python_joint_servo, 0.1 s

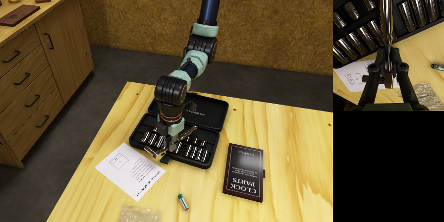R joints 8 13 91 0 -104 23, 418 -62 984, 1 0 -100, 53 85 0, 10. Torso joints 472. Base. Camera 944 52 1657, -70 -17 -69, -23 97 0
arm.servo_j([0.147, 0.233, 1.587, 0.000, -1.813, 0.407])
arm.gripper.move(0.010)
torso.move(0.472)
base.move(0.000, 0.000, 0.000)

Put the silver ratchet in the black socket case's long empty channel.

arm.servo_j([0.123, 0.175, 1.673, -0.002, -1.850, 0.057])
arm.gripper.move(0.000)
